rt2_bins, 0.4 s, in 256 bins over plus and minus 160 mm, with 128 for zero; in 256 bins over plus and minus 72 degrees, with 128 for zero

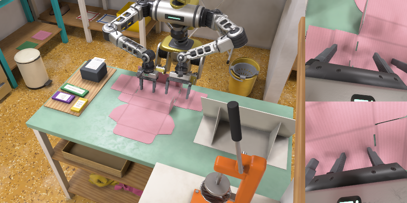R 448 -36 16, 15 1 -99, 2 -100 0, 65. L 449 141 33, 46 1 -89, 2 -100 0, 110. Base. Camera 1539 475 1062, -66 -29 -69, -38 92 -2

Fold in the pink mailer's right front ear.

0 125 129 176 129 128 126 172 134 128 114 128 127 128 0 128 128 128
